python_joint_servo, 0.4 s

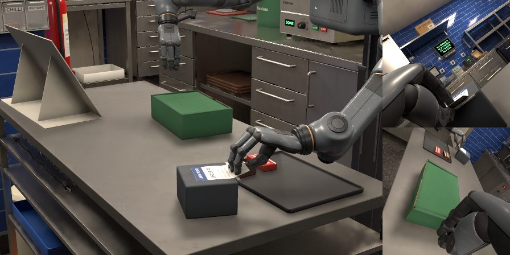R joints 38 60 -36 100 94 -68 -42, 575 -200 986, 0 0 -100, 25 97 0, 0, tips 16 40 122, 24 51 125, 6 51 124, -13 51 121. L joints 22 55 -33 40 12 35 50, 666 578 926, 69 -8 -72, -71 10 -69, 0, tips 17 -39 122, 24 -54 124, 6 -55 125, -13 -52 122. Torso joints 729. Base. Camera 1139 1725 1404, -29 -91 -30, -95 31 -1
right.servo_j([0.668, 1.044, -0.625, 1.744, 1.634, -1.184, -0.726])
right.gripper.move(0.000)
right.move_thumb(0.016, 0.040, 0.122)
right.move_index(0.024, 0.051, 0.125)
right.move_middle(0.006, 0.051, 0.124)
right.move_ring(-0.013, 0.051, 0.121)
left.servo_j([0.381, 0.953, -0.578, 0.693, 0.217, 0.612, 0.881])
left.gripper.move(0.000)
left.move_thumb(0.017, -0.039, 0.122)
left.move_index(0.024, -0.054, 0.124)
left.move_middle(0.006, -0.055, 0.125)
left.move_ring(-0.013, -0.052, 0.122)
torso.move(0.729)
base.move(0.000, 0.000, 0.000)

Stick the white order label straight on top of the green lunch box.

right.servo_j([0.669, 1.043, -0.626, 1.745, 1.633, -1.184, -0.725])
right.move_thumb(0.017, 0.042, 0.122)
right.move_index(0.024, 0.050, 0.125)
right.move_middle(0.006, 0.050, 0.124)
left.servo_j([0.384, 0.950, -0.584, 0.685, 0.217, 0.615, 0.884])
left.move_thumb(0.020, -0.058, 0.114)
left.move_index(0.023, -0.039, 0.118)
left.move_middle(0.006, -0.044, 0.120)
left.move_ring(-0.012, -0.044, 0.118)
